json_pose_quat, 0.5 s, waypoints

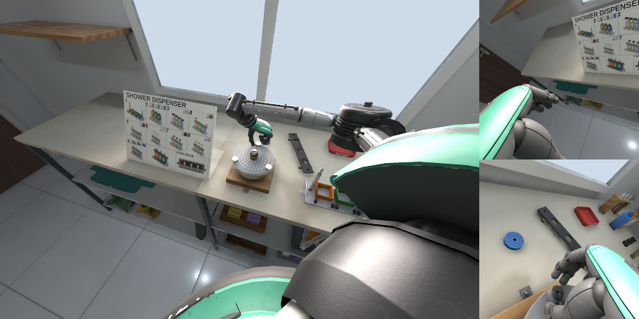R 484 -396 112, 2 -1 -100, -21 -98 1, 32, tips 15 23 124, 24 71 125, 6 70 125, -10 40 66, -21 39 60. L 381 196 391, 0 0 -100, -100 0 0, 96, tips 15 12 123, 21 -106 124, 4 -106 125, -13 -107 122, -28 -104 102. Base. Head -32 45. Camera 82 -43 556, 58 -37 -72, -53 -85 2
{"right": {"position": [0.484, -0.396, 0.112], "rotation": [0.005, 0.995, -0.104, 0.009], "gripper": 0.032, "thumb": [0.015, 0.023, 0.124], "index": [0.024, 0.071, 0.125], "middle": [0.006, 0.070, 0.125], "ring": [-0.010, 0.040, 0.066], "little": [-0.021, 0.039, 0.060]}, "left": {"position": [0.381, 0.196, 0.391], "rotation": [0.000, -0.707, 0.707, 0.000], "gripper": 0.096, "thumb": [0.015, 0.012, 0.123], "index": [0.021, -0.106, 0.124], "middle": [0.004, -0.106, 0.125], "ring": [-0.013, -0.107, 0.122], "little": [-0.028, -0.104, 0.102]}, "base": [0.000, 0.000, 0.000], "head": [-0.557, 0.785]}

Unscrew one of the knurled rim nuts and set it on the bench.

{"right": {"position": [0.482, -0.395, 0.111], "rotation": [0.004, 0.990, -0.138, 0.003]}, "left": {"position": [0.380, 0.196, 0.391]}}
